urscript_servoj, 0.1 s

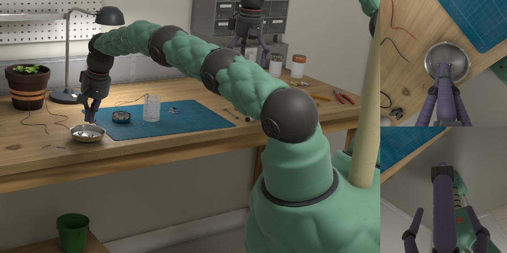R joints -7 35 4 76 -21 69 15, 615 -175 255, 0 0 -100, 0 -100 0, 102. L joints 5 72 0 36 -23 57 -19, 798 252 67, 24 2 -97, -34 -93 -10, 3. Torso joints 261. Camera -836 1050 719, 76 -55 -34, -56 -83 8
servoj([-0.1160, 0.6049, 0.0719, 1.3204, -0.3733, 1.2086, 0.2608]) # right
rq_move(0) # right
servoj([0.0945, 1.2549, -0.0038, 0.6349, -0.3993, 0.9963, -0.3287]) # left
rq_move(249) # left
set_torso([0.261])

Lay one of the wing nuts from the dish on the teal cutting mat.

servoj([0.0865, 1.2560, -0.0027, 0.6355, -0.4102, 1.0018, -0.3162]) # left
rq_move(255) # left
